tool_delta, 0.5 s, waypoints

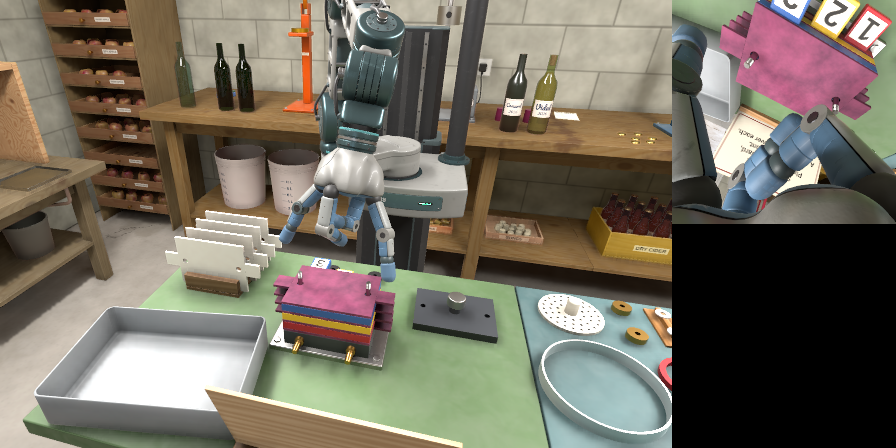R 0 341 539, -19 94 -29, 84 0 -54, 160, tips 0 -95 157, -24 0 98, 0 93 158, 13 0 131. Base. Camera 510, 0 48 88, 100 -1 0

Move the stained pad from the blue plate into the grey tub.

R523500564t500500500i500500501m500499500r504500497 B500500500
